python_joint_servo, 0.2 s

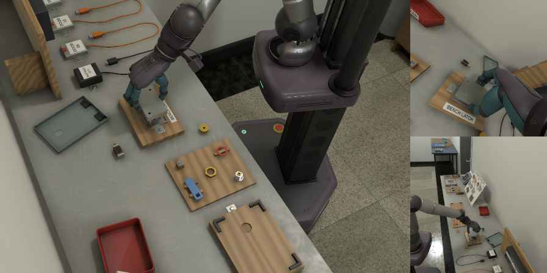R joints 29 19 58 115 -48 23 42, 490 178 75, 0 1 -100, 94 33 0, 51, tips 15 12 124, 23 78 125, 6 77 125, -10 43 56, -22 42 51. Torso joints 591. Base. Camera 526 983 1013, -14 -58 -80, -99 16 6
arm.servo_j([0.508, 0.326, 1.005, 2.010, -0.833, 0.401, 0.734])
arm.gripper.move(0.051)
arm.move_thumb(0.015, 0.012, 0.124)
arm.move_index(0.023, 0.078, 0.125)
arm.move_middle(0.006, 0.077, 0.125)
arm.move_ring(-0.010, 0.043, 0.056)
arm.move_little(-0.022, 0.042, 0.051)
torso.move(0.591)
base.move(0.000, 0.000, 0.000)

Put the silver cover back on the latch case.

arm.servo_j([0.479, 0.331, 0.970, 2.022, -0.864, 0.381, 0.765])
arm.gripper.move(0.036)
arm.move_thumb(0.016, 0.032, 0.121)
arm.move_index(0.023, 0.068, 0.123)
arm.move_middle(0.006, 0.067, 0.123)
arm.move_little(-0.021, 0.041, 0.051)
